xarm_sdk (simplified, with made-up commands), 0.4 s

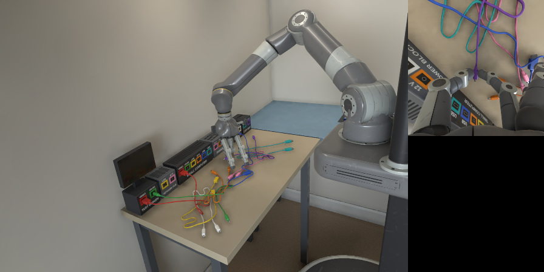R 595 11 36, 0 0 -100, -84 54 0, 6, tips 0 -16 175, 30 122 159, 0 13 178, -30 122 159. Base. Camera -143 940 653, 63 -67 -40, -76 -64 -13
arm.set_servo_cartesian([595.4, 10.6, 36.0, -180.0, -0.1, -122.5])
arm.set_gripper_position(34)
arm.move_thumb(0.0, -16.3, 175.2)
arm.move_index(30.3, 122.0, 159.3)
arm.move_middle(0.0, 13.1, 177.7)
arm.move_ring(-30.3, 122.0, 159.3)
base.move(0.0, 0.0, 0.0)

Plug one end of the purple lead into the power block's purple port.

arm.set_servo_cartesian([599.1, -0.6, 105.1, -179.8, -0.1, -133.0])
arm.set_gripper_position(0)
arm.move_thumb(0.0, 7.7, 163.0)
arm.move_index(30.3, 109.2, 169.1)
arm.move_middle(0.0, -24.1, 155.3)
arm.move_ring(-30.3, 109.3, 169.0)
